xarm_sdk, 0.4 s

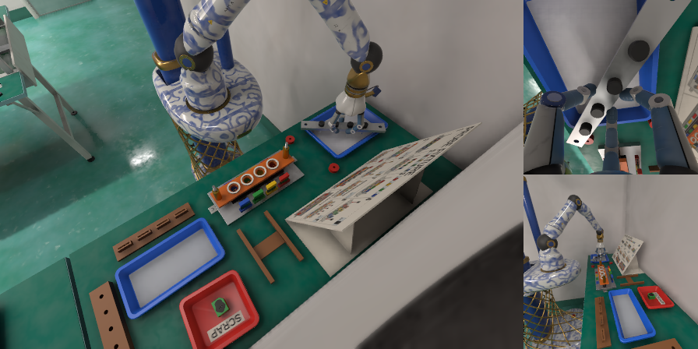R 414 317 55, -1 0 -100, 77 -64 0, 35, tips 0 -32 147, 18 13 145, -18 13 145. Base. Camera 746 -204 678, -46 26 -85, 57 82 -5
arm.set_servo_cartesian([414.3, 317.4, 54.9, -179.8, 0.5, 49.9])
arm.set_gripper_position(206)
arm.move_thumb(0.0, -31.7, 146.9)
arm.move_index(17.8, 12.6, 144.6)
arm.move_middle(-18.3, 12.7, 144.5)
base.move(0.0, 0.0, 0.0)

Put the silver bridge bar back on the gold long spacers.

arm.set_servo_cartesian([414.1, 317.0, 75.3, -179.8, 0.5, 49.9])
arm.set_gripper_position(116)
arm.move_thumb(0.0, -13.7, 140.4)
arm.move_index(16.3, 0.1, 141.1)
arm.move_middle(-16.8, -0.3, 141.0)
